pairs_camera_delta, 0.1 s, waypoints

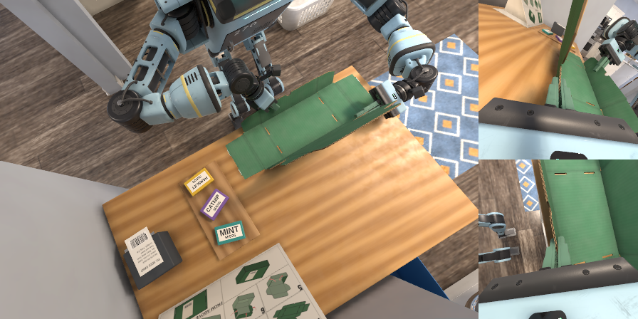R 122 -185 749, 61 20 77, 45 72 -53, 3. L 396 -142 709, -85 52 12, -52 -85 1, 2. Base. Camera 1581, -8 -26 -96

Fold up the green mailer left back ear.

R: position x=+0 y=+1 z=+0 rotation rx=+0.0 ry=-0.4 rz=+0.1 grip=-3 | L: position x=+9 y=-7 z=+16 rotation rx=+10.0 ry=+13.5 rz=+1.4 grip=+18 | base forward=+0 left=+0 turn_left=+0.0
